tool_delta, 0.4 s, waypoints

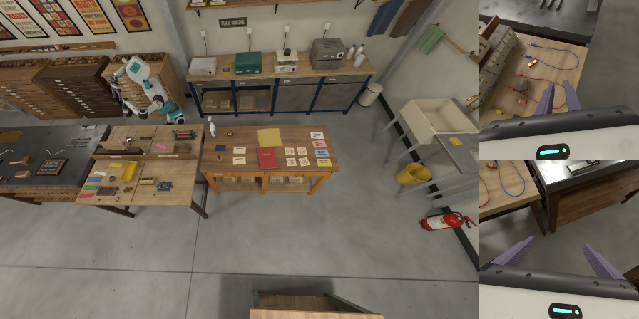R -1709 1419 1815, -29 86 -43, -83 0 55, 128. L -1479 1419 1433, -53 81 -24, -42 0 91, 25. Base. Camera 1601, -5 86 50, 100 6 0

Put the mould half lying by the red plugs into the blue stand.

R500500500 L501466524521498470540
